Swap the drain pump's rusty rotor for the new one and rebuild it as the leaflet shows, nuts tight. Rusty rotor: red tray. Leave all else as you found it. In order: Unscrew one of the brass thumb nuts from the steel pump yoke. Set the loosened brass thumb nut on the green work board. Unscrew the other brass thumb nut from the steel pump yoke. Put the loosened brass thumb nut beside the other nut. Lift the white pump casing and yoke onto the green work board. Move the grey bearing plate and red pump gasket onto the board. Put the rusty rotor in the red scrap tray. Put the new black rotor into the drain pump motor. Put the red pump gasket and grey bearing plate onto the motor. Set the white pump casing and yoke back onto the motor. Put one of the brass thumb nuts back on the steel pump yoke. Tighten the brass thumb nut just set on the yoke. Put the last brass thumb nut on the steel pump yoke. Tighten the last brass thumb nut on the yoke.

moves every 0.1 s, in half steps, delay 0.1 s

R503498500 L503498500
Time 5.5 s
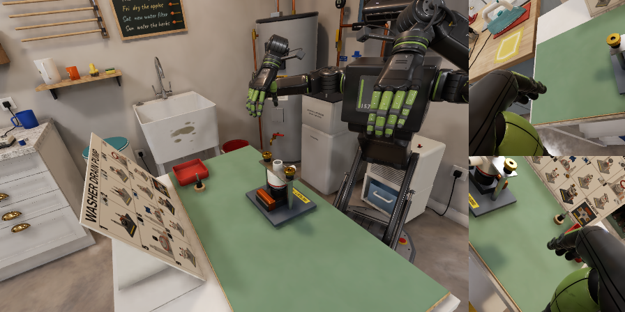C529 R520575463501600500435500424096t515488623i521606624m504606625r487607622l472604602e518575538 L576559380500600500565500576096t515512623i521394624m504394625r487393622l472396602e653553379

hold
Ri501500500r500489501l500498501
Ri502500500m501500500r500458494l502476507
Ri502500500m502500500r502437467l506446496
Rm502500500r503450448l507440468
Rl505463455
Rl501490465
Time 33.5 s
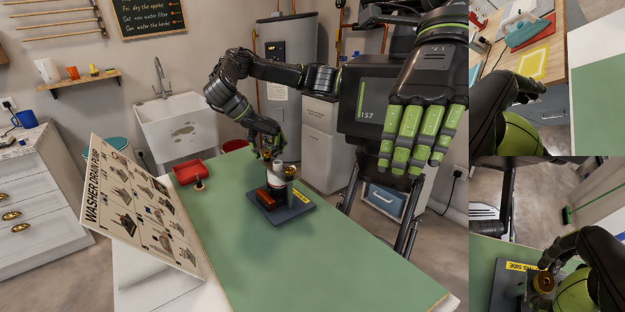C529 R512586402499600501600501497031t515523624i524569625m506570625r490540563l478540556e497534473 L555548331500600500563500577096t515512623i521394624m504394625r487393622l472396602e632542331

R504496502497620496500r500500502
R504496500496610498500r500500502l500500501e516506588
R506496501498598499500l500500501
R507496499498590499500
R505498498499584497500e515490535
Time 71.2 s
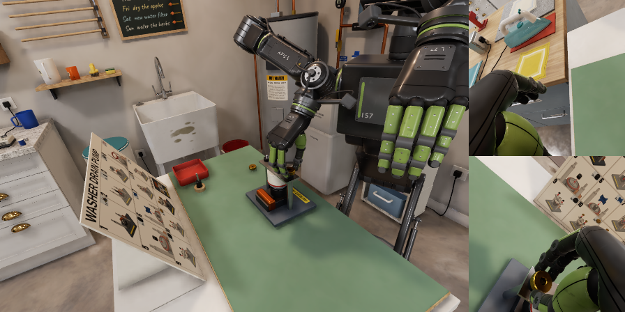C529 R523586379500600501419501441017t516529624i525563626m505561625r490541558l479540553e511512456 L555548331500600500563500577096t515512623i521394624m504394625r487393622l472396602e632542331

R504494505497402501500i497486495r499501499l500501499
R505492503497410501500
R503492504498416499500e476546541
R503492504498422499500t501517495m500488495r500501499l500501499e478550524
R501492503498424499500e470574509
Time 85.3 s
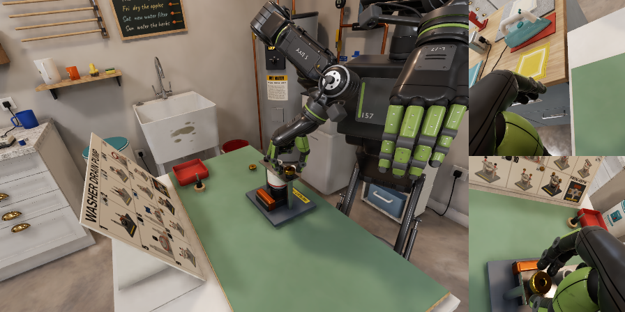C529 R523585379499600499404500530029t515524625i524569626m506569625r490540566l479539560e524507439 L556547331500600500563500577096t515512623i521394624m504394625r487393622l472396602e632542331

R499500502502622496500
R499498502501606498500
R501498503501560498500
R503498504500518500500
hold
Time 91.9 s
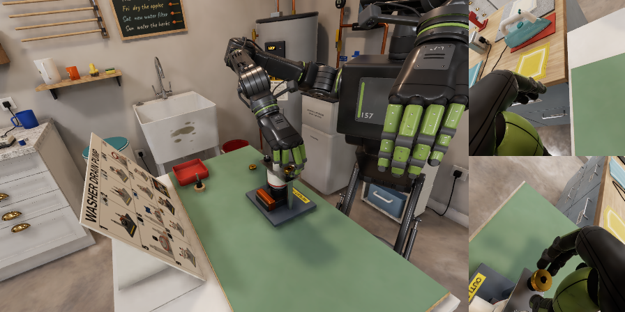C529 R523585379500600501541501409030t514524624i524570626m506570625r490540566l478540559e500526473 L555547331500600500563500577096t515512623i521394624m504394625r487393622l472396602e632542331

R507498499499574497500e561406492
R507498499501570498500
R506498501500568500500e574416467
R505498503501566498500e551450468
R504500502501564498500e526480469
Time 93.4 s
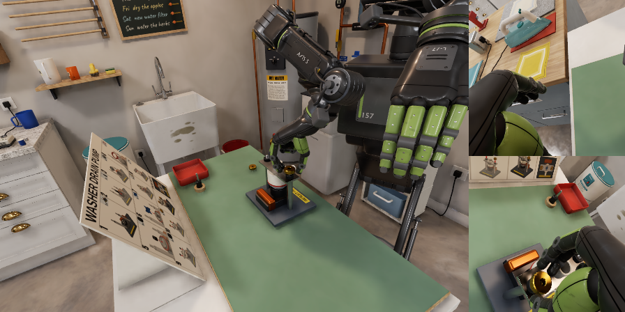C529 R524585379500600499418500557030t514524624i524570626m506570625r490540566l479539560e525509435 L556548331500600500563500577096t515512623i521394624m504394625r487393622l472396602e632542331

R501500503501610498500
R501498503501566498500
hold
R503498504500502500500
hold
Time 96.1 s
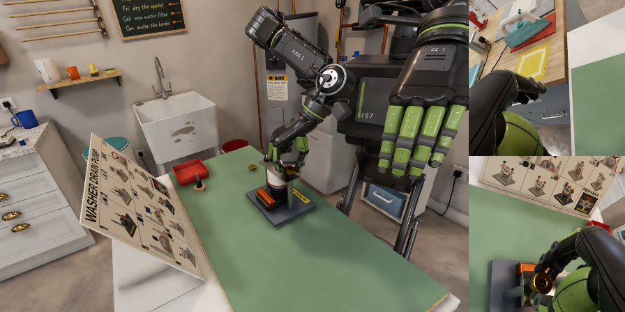C529 R523586379500600501400500493018t515528624i524562626m506561625r490540561l480540555e518509446 L555548331500600500563500577096t515512623i521394624m504394625r487393622l472396602e632542331

R504496505497382501500t500513496l500500498e439544601
R504494505499392502500
R504494505497402501500t500511497m499493497r499501498l500501499
R503494504497410501500
R503492504498416499500
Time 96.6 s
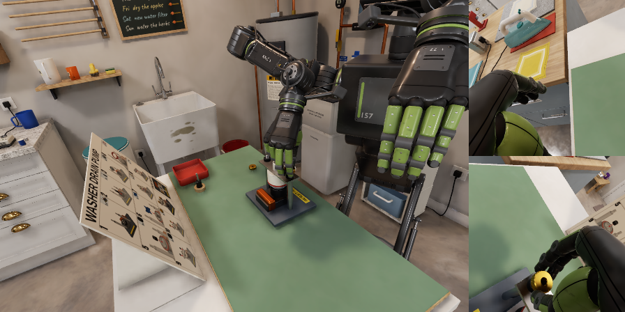C529 R523586379499600501456500410018t515529624i524563626m506562625r490540558l479540552e504520470 L555548331500600500563500577096t515512623i521394624m504394625r487393622l472396602e632542331

R501492503498420499500i498487496r500502499l500501499
R501492503498420499500e469578506
R500492504500418500500e468594487
R497494505500416500500e478580470
R497494505500410500500
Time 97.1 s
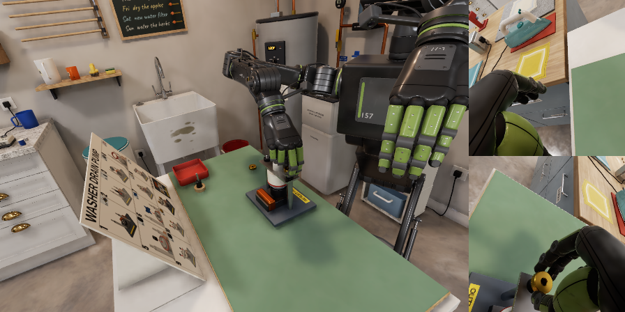C529 R524586379499600500538501408018t514529624i525563626m506562625r490542556l478541551e495541473 L555548331500600500563500577096t515512623i521394624m504394625r487393622l472396602e632542331

R498494504500402500500
R498496504503396499500
R497496505503388499500e515516401
R497496505502382501500
R497496505502380501500e536500386
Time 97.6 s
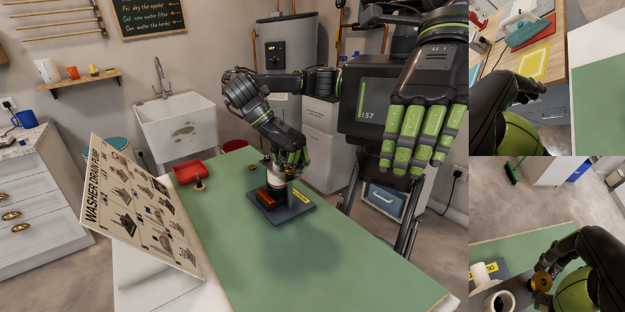C529 R524586379499600500595501469018t514530624i525563626m506562625r490543556l478541551e496548457 L556547331500600500563500577096t515512623i521394624m504394625r487393622l472396602e632542331

R497498505502386501500
R497498505504402502500t503510498e542490418
R499498506504414502500e544456435
R498498504504418502500e553420447
R497498505502414501500e564404453
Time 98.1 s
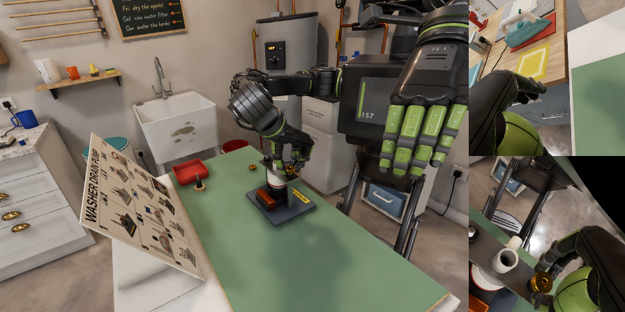C529 R524585379500600499580501561018t514528624i525562626m506561625r490543556l478541551e506544435 L556548331500600500563500577096t515512623i521394624m504394625r487393622l472396602e632542331

R495498504501412503500t503512497e567414459
R496498503501434503500e549446472
R496498503502468501500
hold
hold
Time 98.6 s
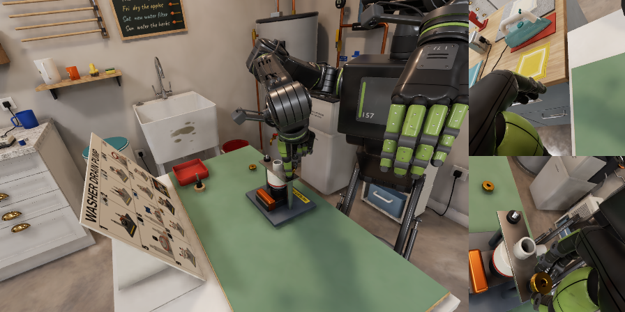C529 R524585379500600500530500596018t515528625i525561626m506560625r490543556l478541551e518527427 L556547331500600500563500577096t515512623i521394624m504394625r487393622l472396602e632542331

R499498502500500500500
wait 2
Rt503513496m500495498
hold
R501498503500500500500
hold
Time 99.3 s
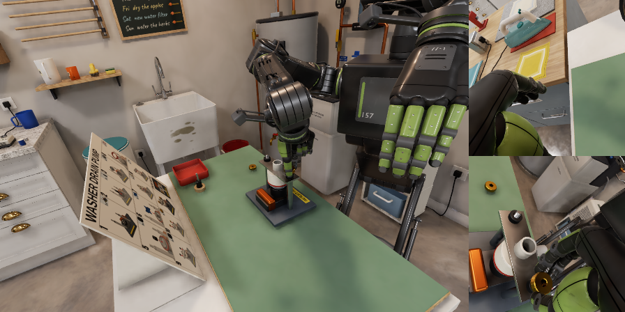C529 R524585379501600500528500596018t515528624i525561626m506560625r490543556l478541551e518527427 L556548331500600500563500577096t515512623i521394624m504394625r487393622l472396602e632542331

hold
hold
R501498503500500500500
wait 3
R499498502500506500500t501510498i498491497m500497499
R496498503501516503500t500503499i499497499m500499499
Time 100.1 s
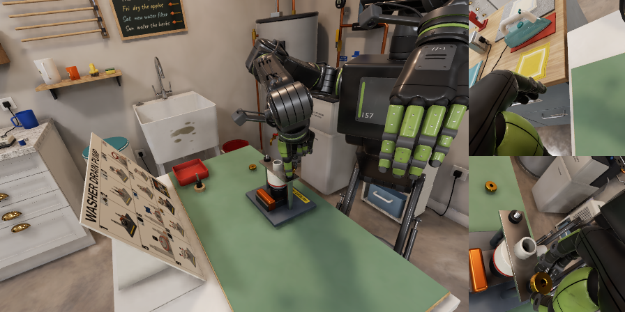C529 R524585379501600500527500596018t515528624i525561626m506560625r490543556l478541551e518527427 L556548331500600500563500577096t515512623i521394624m504394625r487393622l472396602e632542331

R496498503502536501500t500499500i500501500m500501500
R496498503500560500500t501497500i500503500m500503500e486504513
R497498501500586500500t502495500i500505500m500504500e469514533
R499498502498606499500t501495500i500508500m500506500r500500503l500500503
R501498503499616497500t501500500i499506499m500505499r500499504l500499503e437534575
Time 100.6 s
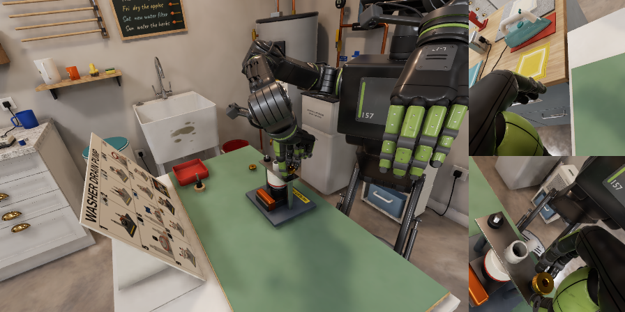C529 R523585379499600500565500576025t515524624i525564626m506566625r490543556l478541551e514528431 L556548331500600500563500577096t515512623i521394624m504394625r487393622l472396602e632542331

R500496504500618496500t500502500i499503499m500504499r500498507l501498506e433546591
R500494504499618497500m500501500l500499503e441542602
R501494503499620497500r500500503l500500503
R504494502499620497500i500499500r500500502l500500502e477488606
R505496503499614497500r500500502
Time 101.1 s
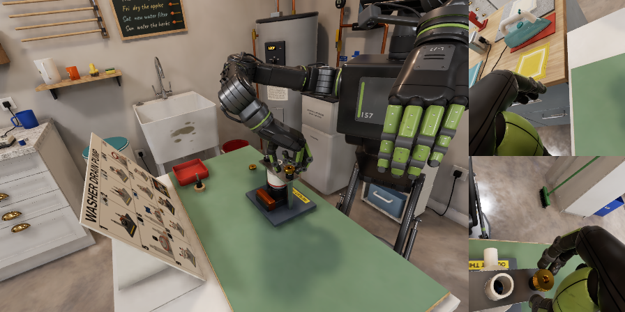C529 R523585379499600501597501478031t515524624i524570625m506570625r490541563l478540557e499536455 L555548331500600500563500577096t515512623i521394624m504394625r487393622l472396602e632542331

R506494501496606498500e507460581
R504496500496598498500r500500501l500500501
R504496500498590499500e529434538
R507498499499582497500
R507498499499574497500l501499501e556408498
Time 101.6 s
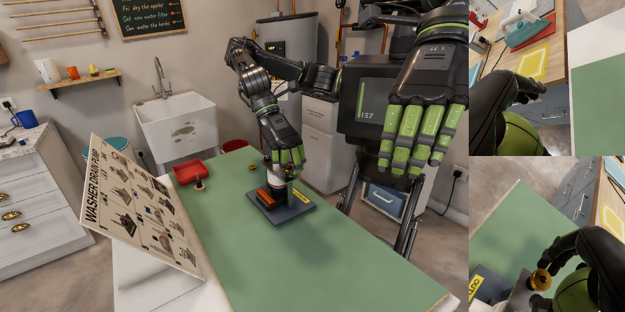C529 R523585379500600501531501405030t515524624i524569625m506570625r490541566l478540559e504519475 L555547331500600500563500577096t515512623i521394624m504394625r487393622l472396602e632542331

R507498499501570498500
R506498501501568498500e577410471
R505500503501566498500e557442469
R504500502501564498500e531472471
R502500501503574499500e508496464
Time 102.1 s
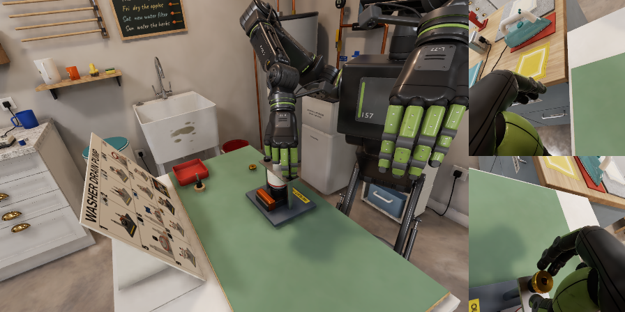C529 R523585379500600500474500404030t515524624i524569625m506570625r490541566l479539560e518502470 L556548331500600500563500577096t515512623i521394624m504394625r487393622l472396602e632542331

R501500503503588499500e493514449
R500500500500602500500e485528431
R500498500500612500500e490534413
R502500501501616498500
R504500502502618496500
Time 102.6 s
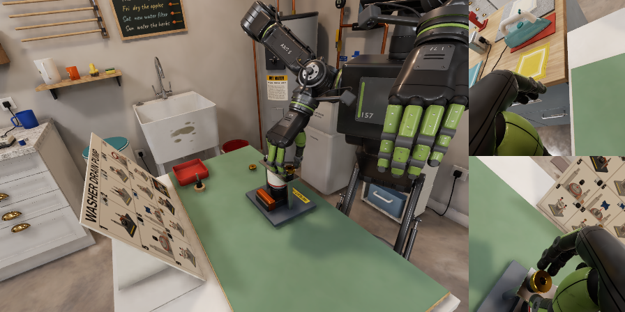C529 R523585379500600500411500455030t515524624i524569625m506570625r490541566l479539560e518505456 L555548331500600500563500577096t515512623i521394624m504394625r487393622l472396602e632542331

R504498500504618497500
R504500502504620497500e526532414
R503500504501620498500
R501502503501618498500
R501500503501600498500
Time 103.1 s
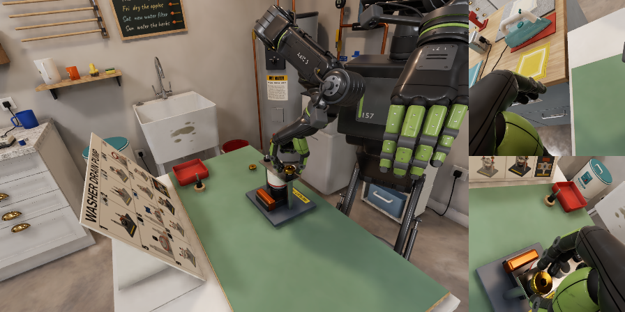C529 R523585379500600500419500559030t515524624i524569625m506570625r490541566l479539560e526510433 L556548331500600500563500577096t515512623i521394624m504394625r487393622l472396602e632542331

R501500503501554498500
hold
hold
hold
hold
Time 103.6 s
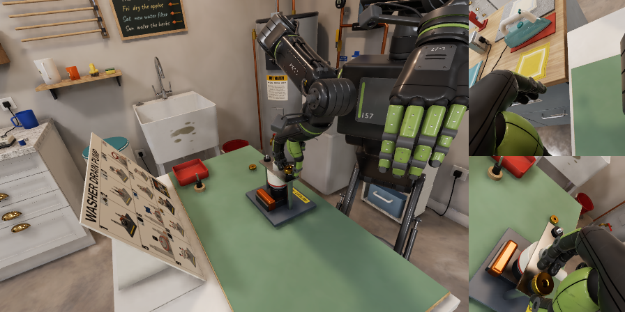C529 R523585379500600500454500589030t515524624i524569625m506570625r490541566l479539560e527514428 L556548331500600500563500577096t515512623i521394624m504394625r487393622l472396602e632542331

hold
R502496501
hold
hold
hold
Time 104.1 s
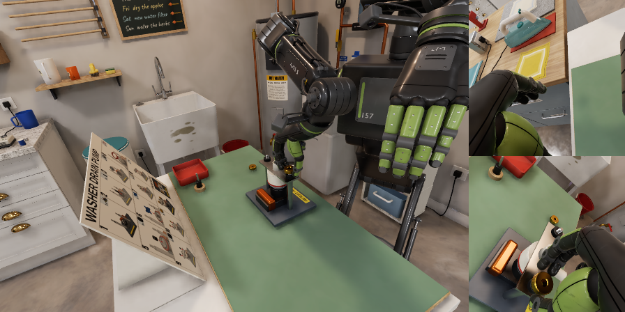C529 R524585379500600500453500588030t515524624i524569625m506570625r490541566l479539560e527514428 L556548331500600500563500577096t515512623i521394624m504394625r487393622l472396602e632542331

R501498503500498500500t500504500i500496500m500491500
R501498503500496500500
R501498503500494500500t500504500i500496500m500496500
R501498503500494500500t500499500i500496500
R501498503500492500500i500496500
R501498503500488500500t500502500i500501500m500499500
